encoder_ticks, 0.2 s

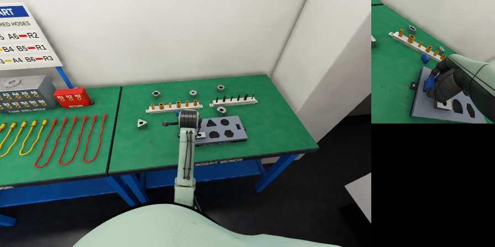R joints 28 15 109 -2 -85 3, 596 -261 66, 4 -1 -100, 85 -52 4, 16, tips 19 35 148, 31 83 150, 8 58 148, -14 52 67. Torso joints 617. Base. Camera 100 -31 772, 58 -26 -77, -41 -91 0
2368,2219,3293,2029,1077,2081,16,19,35,148,31,83,150,8,58,148,-14,52,67,617,0,0,2048

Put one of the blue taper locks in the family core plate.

2369,2217,3290,2029,1082,2082,1,22,52,143,29,67,146,8,59,150,-14,52,67,617,0,0,2048
